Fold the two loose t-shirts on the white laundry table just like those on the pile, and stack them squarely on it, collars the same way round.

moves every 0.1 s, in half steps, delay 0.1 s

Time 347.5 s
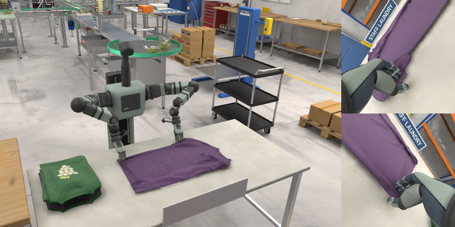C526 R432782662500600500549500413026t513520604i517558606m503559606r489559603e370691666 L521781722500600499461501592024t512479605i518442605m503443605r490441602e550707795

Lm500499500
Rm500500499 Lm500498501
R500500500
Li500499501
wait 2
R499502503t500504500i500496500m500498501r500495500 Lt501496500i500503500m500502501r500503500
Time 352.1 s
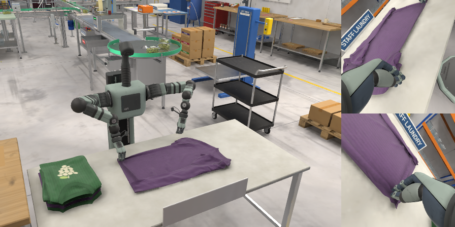C526 R432782661500600500548500413000t512534605i518543606m504542605r489538602e370691666 L521773737476595521499478598000t511456602i518458605m503460604r490458602e545712815

L498498501500500500500t500506501i501500500m500499501
Lt499504500i501500500
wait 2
L504494499497500499500t498504501i500499501
L509490496493498498500t498511502i501494502m499493502r499494501
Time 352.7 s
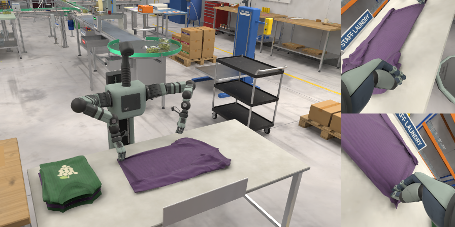C526 R432782661500600500548500412000t512534605i518543606m504542605r489538602e370691666 L521773737475595521499478598000t512457601i520460605m503460605r490458602e545713815

L515486494488498496500t497523503i502483504m499481503r499485501
L518484491485498495500t497531502i502474503m499474502r500478500
L517486489483496496500t499526501i500478501m500478500
L517492487483496496500i499487500m501488499r501491499
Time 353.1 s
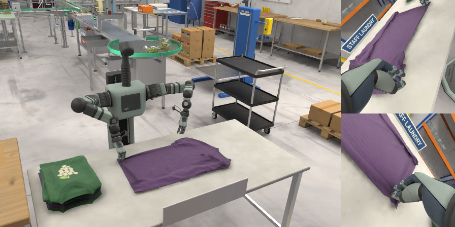C526 R432782661500600500548500413000t512534605i518543606m504542605r489538602e370691666 L525770736477596514497485599017t510475603i522446608m502445607r489445603e544715819

L517498483485496495500t501506500i499493498m501495499r500494499
L516504481485496495500t501502501i498497498
L518508478485498493500t501500501i498496497
L518512478483498494500i499497498r500499500
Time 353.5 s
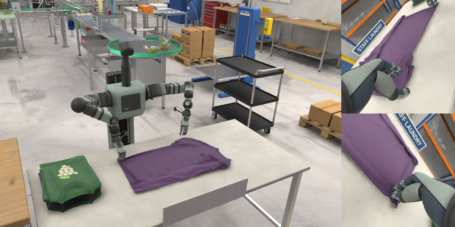C526 R432782661500600500548500413000t512534605i518543606m504542605r489538602e370691666 L529770732480598502494497600043t510489603i520435608m503433606r489434602e542717822

L514514480483496496500t501499501i499498499
L508518486485496495500
L502528495487498494500t502499501
L500536500487498494500i499501499
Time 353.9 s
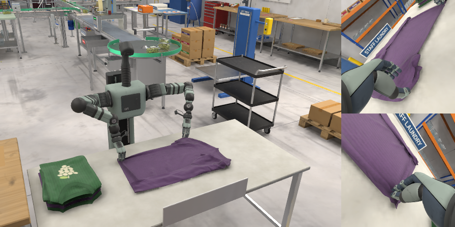C526 R432782661500600500548500413000t512534605i518543606m504542605r489538602e370691666 L532773727484598490492508599043t511489604i518433606m503433606r489433602e541719824

L498534501490498495500
L498526501
L498514501497500499500
hold
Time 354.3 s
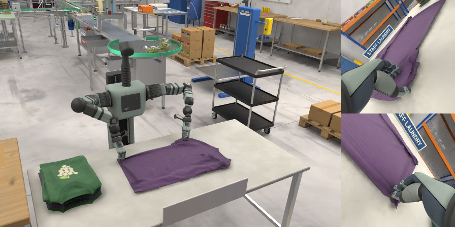C526 R432782661500600500548500413000t512534605i518543606m504542605r489538602e370691666 L532780727487598484491515598042t513488605i517434605m503433606r489433602e539721827

hold
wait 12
L498500501t500499500i500501501m500502500r500501500
L498502501t500495500i500504501m500506500r500505500
hold
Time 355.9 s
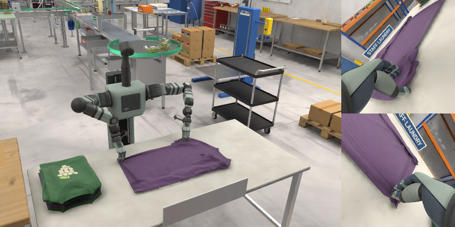C526 R432782661500600500548500413000t512534605i518543606m504542605r489538602e370691666 L532781727488598483492516598042t513488605i517434605m503433606r489433602e539722827

L497500499t500495500i500506500m500506500r500505500
Lt500495500i500507500m500506500r500505500
L497500499t500495500i500507500m500506500r500505500
Lt500495500i500507500m500506500r500505500
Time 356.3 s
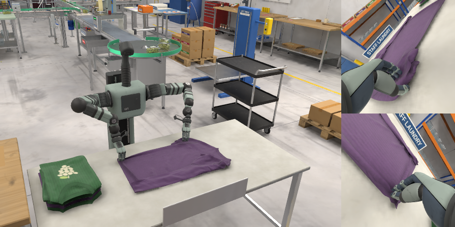C526 R432782661500600500548500413000t512534605i518543606m504542605r489538602e370691666 L532781726488598483492516598030t513482605i517440606m503440606r489439602e539721826

L499500498t500495499i500507499m500506499r500505500
Lt500495499i500507499m500506499r500505500
Lt500495500i500507500m500506500r500505500
L498500501m500505500r500505500
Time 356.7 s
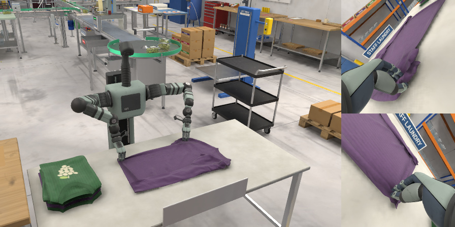C526 R432782661500600500548500413000t512534605i518543606m504542605r489538602e370691666 L533781726488598483491516598016t513476604i517449605m503447605r489444602e539721826

L497500499t499497500i500505500m500505500r500505500
Lt499495500i500507500m500506500r500505500
L499500498t500495500i500506499m500505500r500505500
Lt500495500i500506499m501506500r500506500
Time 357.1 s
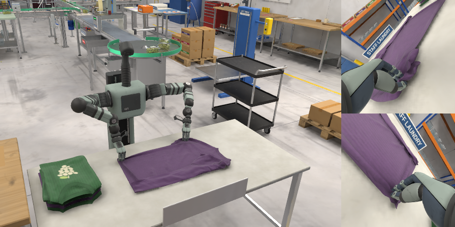C526 R432782661500600500548500413000t512534605i518543606m504542605r489538602e370691666 L532781726488598483492516598006t512472604i517455606m503453605r489450602e540721826

L498502501t500495500i500505499m501506500r500506500
Lt500494500m500506500r500506500
Lt500493499r500506500
Lt501490497i499505498m500503498r500506499
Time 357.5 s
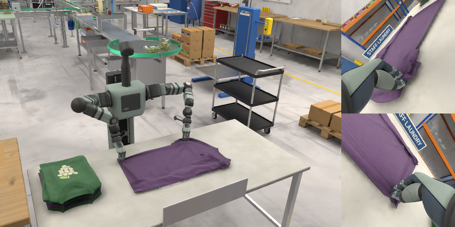C526 R432782661500600500548500413000t512534605i518543606m504542605r489538602e370691666 L533781725488598483492516598000t512470606i518458606m503459606r489456603e540721825

Lt503478491i498513494m501507496
Lt504468484i498519491m502510494
Lt505466482i497520490m501511494
Lm502511494
